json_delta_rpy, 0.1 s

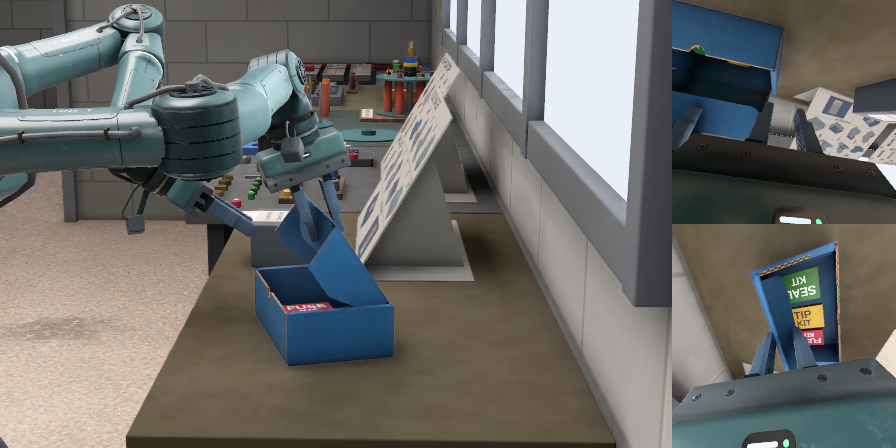R 534 -40 957, 30 2 -95, -95 -1 -30, 25. L 445 110 932, 82 -1 -58, 0 100 0, 30. Base. Camera 253 -1442 1305, 20 95 -23, 98 -21 0

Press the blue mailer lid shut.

{"right": {"position": {"x": -2.0, "y": 0.2, "z": -2.2}, "rotation": {"roll": 0.0, "pitch": -1.2, "yaw": 0.2}}, "left": {"position": {"x": 1.9, "y": 7.3, "z": 1.4}, "rotation": {"roll": -0.3, "pitch": 1.9, "yaw": 0.7}}}
